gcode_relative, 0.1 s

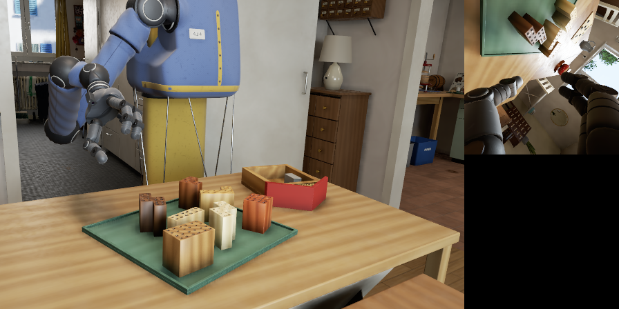R 763 -589 200, 87 -7 -50, 45 56 70, 71, tips 0 -48 176, 15 46 178, -15 46 178. Camera 1643 -867 405, -80 55 -24, 55 83 5

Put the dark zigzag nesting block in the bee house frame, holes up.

G91 G1 X7.4 Y5.5 Z-5.2 A-3.1 B4.0 C3.0 S71.5
